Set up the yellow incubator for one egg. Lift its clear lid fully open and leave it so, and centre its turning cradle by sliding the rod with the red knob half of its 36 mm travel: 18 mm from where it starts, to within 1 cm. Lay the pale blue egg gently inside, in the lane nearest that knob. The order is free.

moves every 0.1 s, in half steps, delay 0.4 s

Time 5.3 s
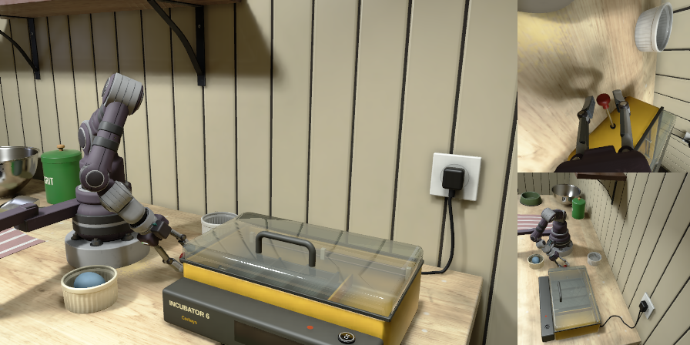C515 R465592449547576545539436566032e445515440

R536394469444516480500
R559410452441518479500
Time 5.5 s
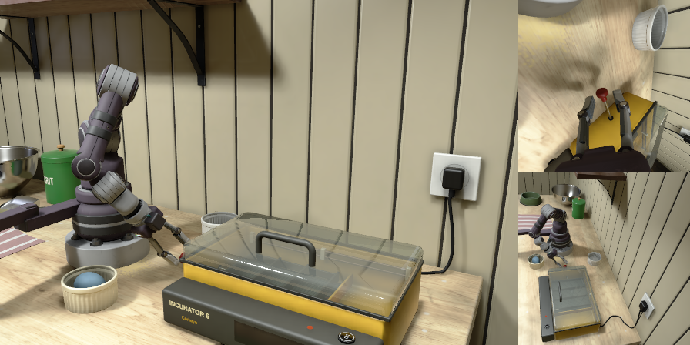C515 R462586446549576543539437567032e443512441

R576430437441518479500
R590452424443516478500
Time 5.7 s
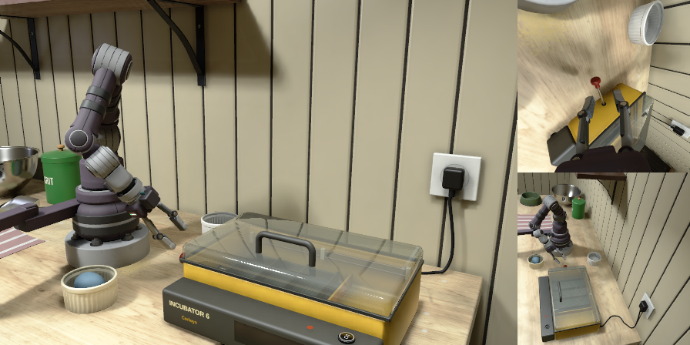C515 R462576444552579532540445573032e439503447

R596468419446516479500
R597480416451514481500
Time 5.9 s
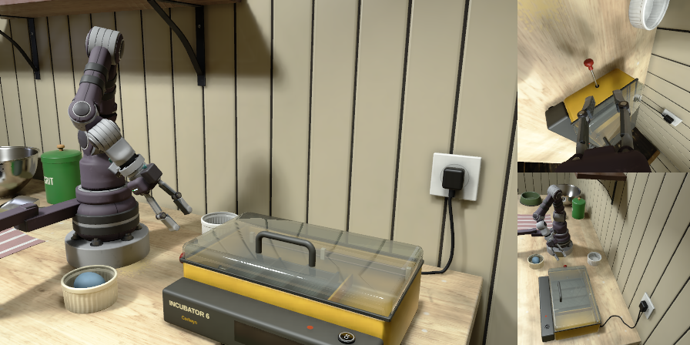C515 R466567441558580515541456580032e433495458

R596486419452514483500
R595490419455512484500
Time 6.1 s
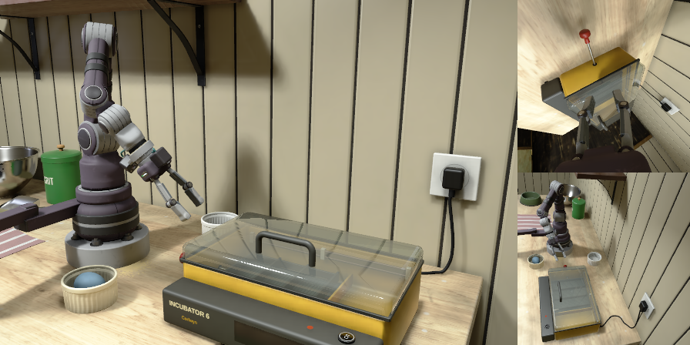C515 R473562436563578498543468584032e429493464

R587490427457512485500
R561494451471508490500
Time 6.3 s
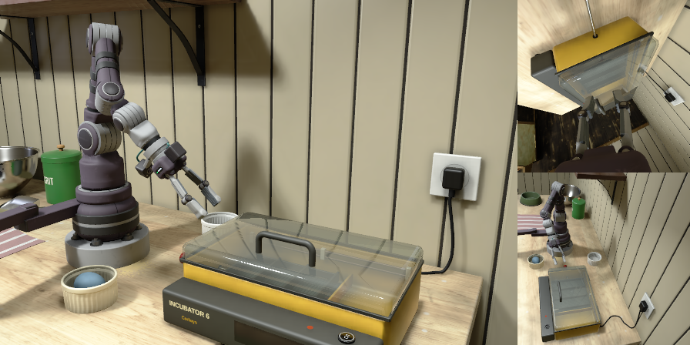C515 R481559428567572483545479587032e430493465

R531496476
R510500493
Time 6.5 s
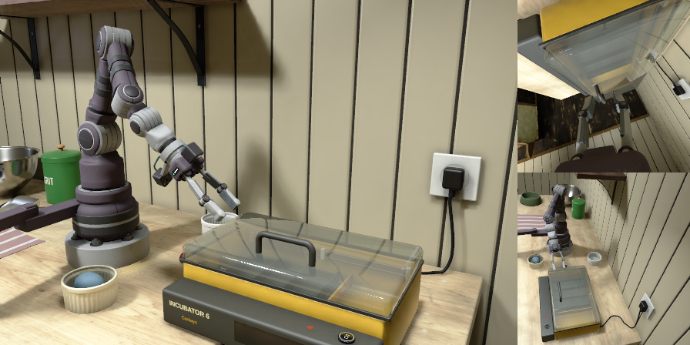C515 R491558419570564468549491587032e439496462

hold
hold
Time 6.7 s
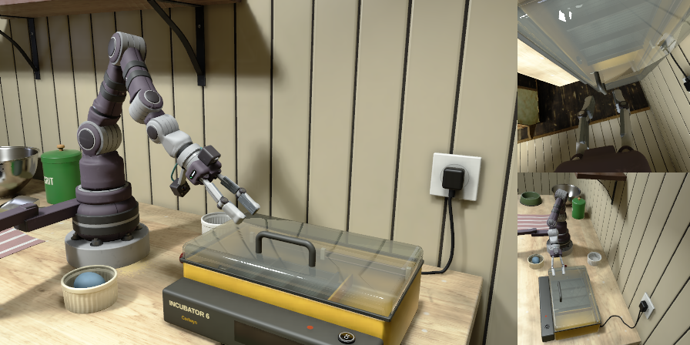C515 R497557415571559461551497586032e442497462

hold
hold
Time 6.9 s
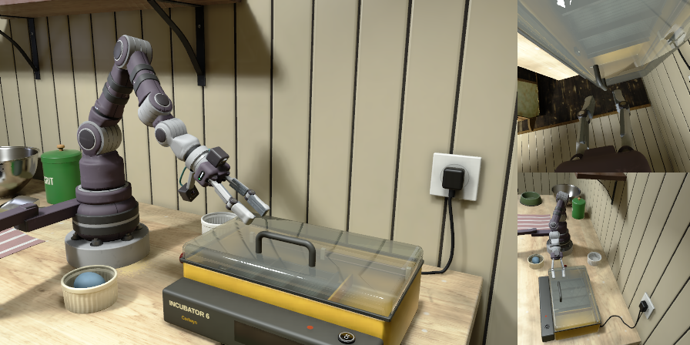C515 R499557413571556458551500586032e444499461

R499502498
hold
hold
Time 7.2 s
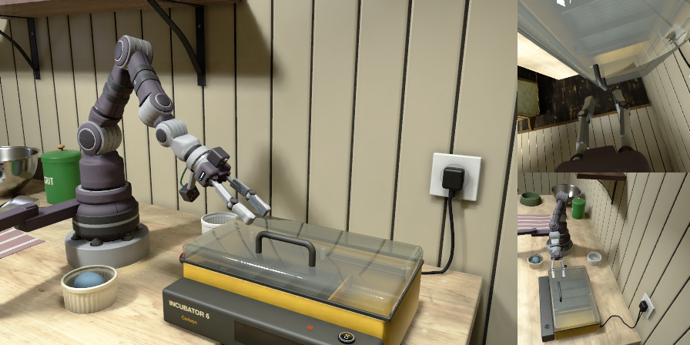C515 R499557413571556458551500586032e444499461

hold
R520518486
R541534474
R552540469
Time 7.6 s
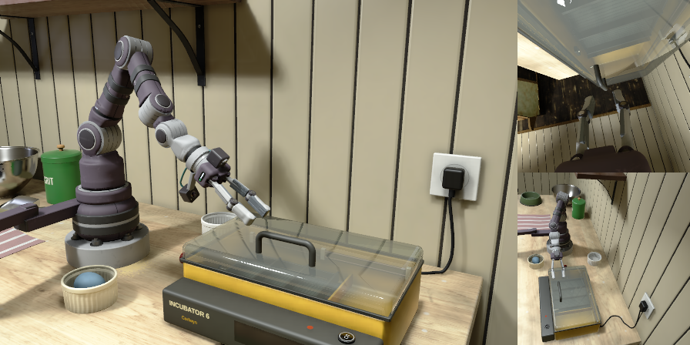C515 R499557413571556458551500586032e445499461

R546534476
R528522484
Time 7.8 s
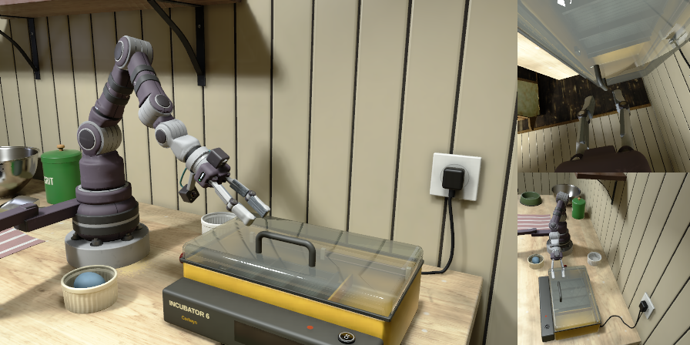C515 R499558413571556458551500586032e445499461

hold
hold
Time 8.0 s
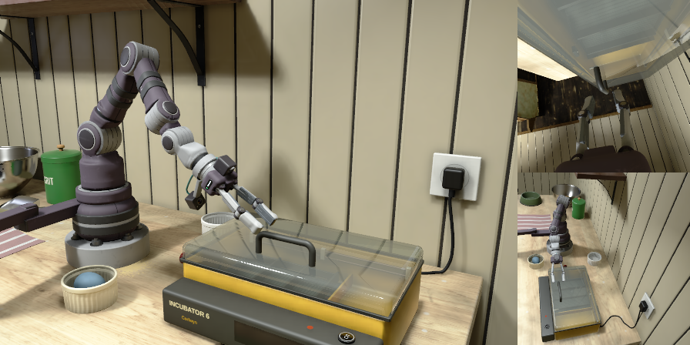C515 R503561410571556458551500586032e448502459

R500500500499500498468
hold
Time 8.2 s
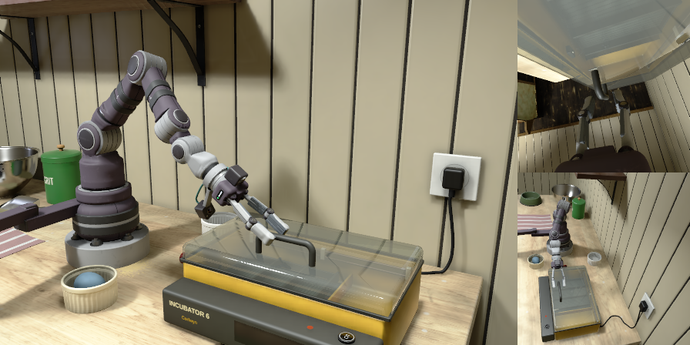C515 R507564408571556458551500586032e451506457

hold
hold
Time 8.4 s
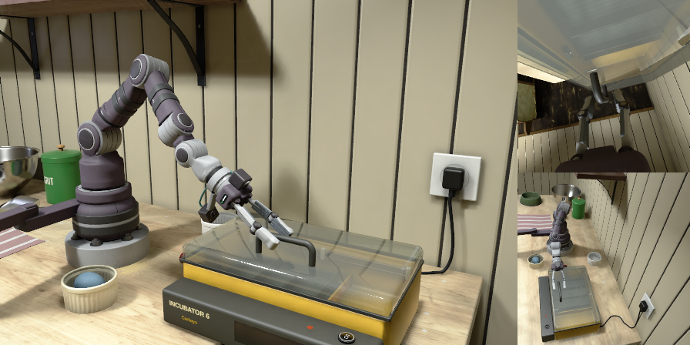C515 R508565407571556458551500586032e453507456

hold
hold
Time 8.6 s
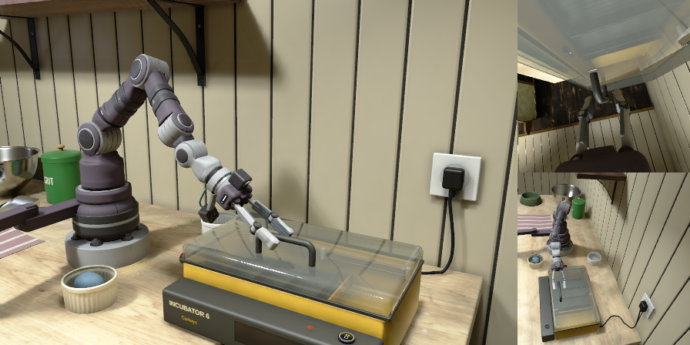C515 R508565407571556457551500586032e453507456

hold
hold
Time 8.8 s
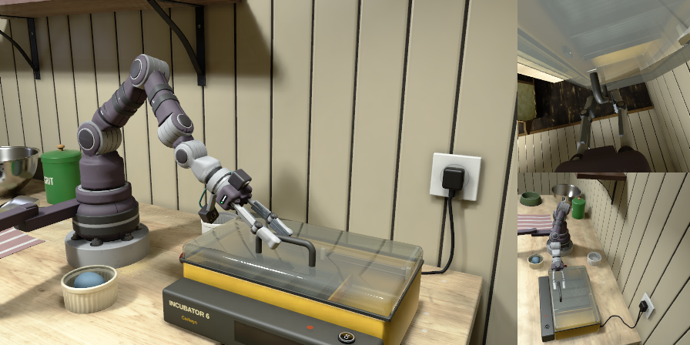C515 R508565407571556457551500586022e453507456

hold
hold
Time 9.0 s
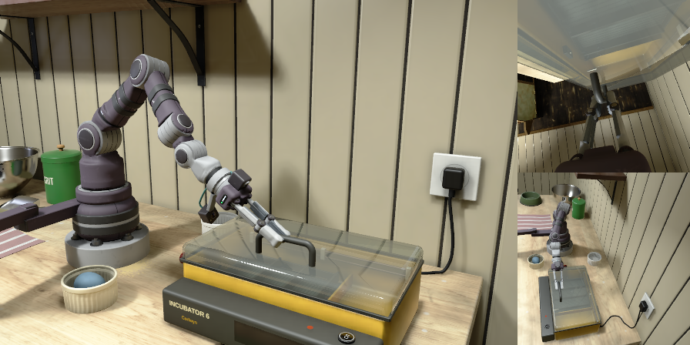C515 R508565407571556457551500586010e453507456

hold
hold
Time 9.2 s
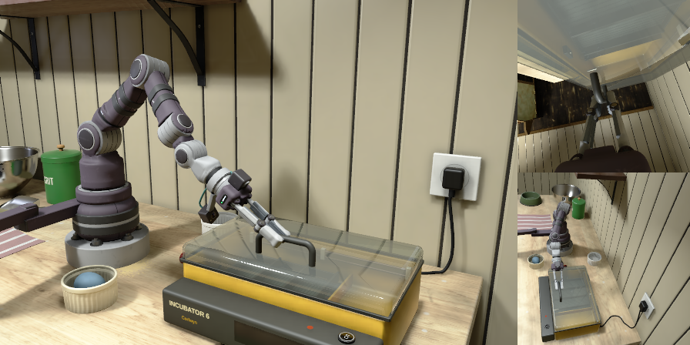C515 R508565407571556457551500586010e453507456

R501498502
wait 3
R505482506498500501500
R510464515496500502500
R518438529492500502500
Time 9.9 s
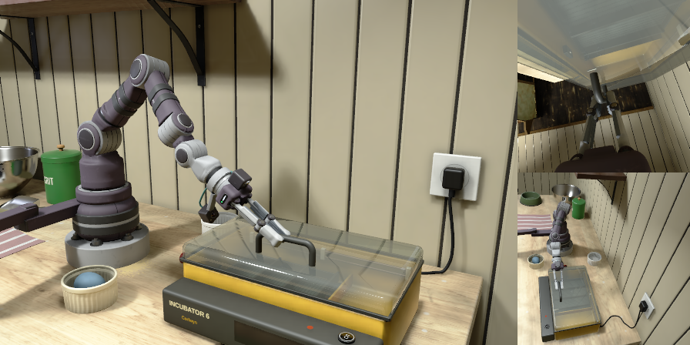C515 R508564407571556457551500586009e453507456

R527422543489498501500
R537410560487498500500
R547410575487498500500
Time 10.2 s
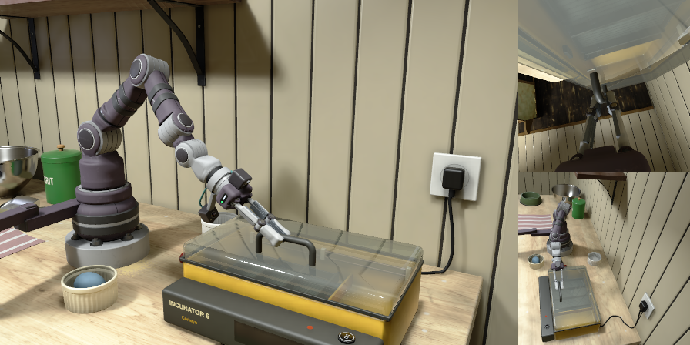C515 R508564408571556457552501586010e452507457

R553420588486498498500
R560432598487498500500
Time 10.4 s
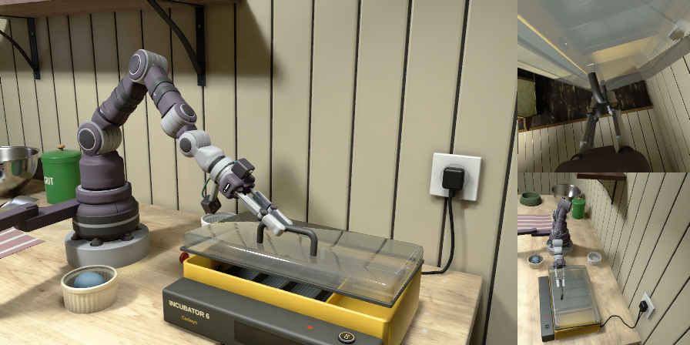C515 R509559409570556456552503585010e451505459

R565448604487498500500
R568464610487498500500
